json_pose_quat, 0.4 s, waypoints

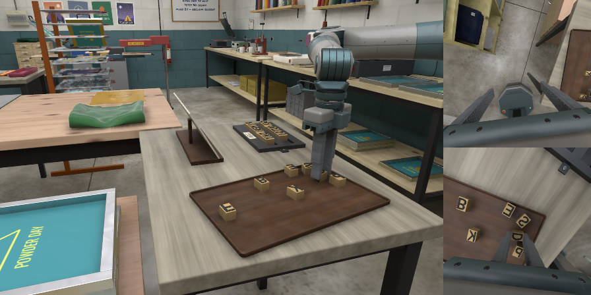R 404 -479 26, 0 0 -100, -100 -1 0, 31. L 565 -98 219, 0 0 -100, 0 -100 0, 128. Base. Camera 1047 -86 361, -59 -72 -35, -77 64 -1
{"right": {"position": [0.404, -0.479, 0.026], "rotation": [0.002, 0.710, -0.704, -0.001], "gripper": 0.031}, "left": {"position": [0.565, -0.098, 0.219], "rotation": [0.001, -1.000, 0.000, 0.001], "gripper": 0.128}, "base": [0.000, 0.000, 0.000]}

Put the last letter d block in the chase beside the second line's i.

{"right": {"position": [0.404, -0.479, 0.045], "rotation": [0.002, 0.710, -0.704, 0.000], "gripper": 0.001}}
